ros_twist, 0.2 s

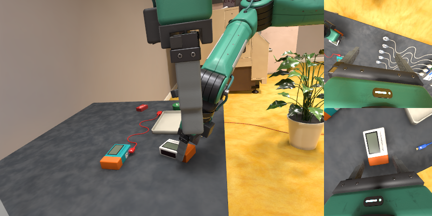R 689 -143 37, 31 -16 -94, -46 -89 0, 84. L 656 129 280, 0 0 -100, 0 100 0, 110. Camera 649 374 367, 18 -92 -35, -98 -15 -12

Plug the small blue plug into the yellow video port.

right_twist: {linear: {x: 0.002, y: 0.000, z: 0.036}, angular: {x: 0.00, y: 0.00, z: 0.00}}
right_gripper: {position: 0.084}
left_twist: {linear: {x: -0.005, y: -0.042, z: -0.032}, angular: {x: 0.01, y: -0.09, z: -0.09}}
left_gripper: {position: 0.106}
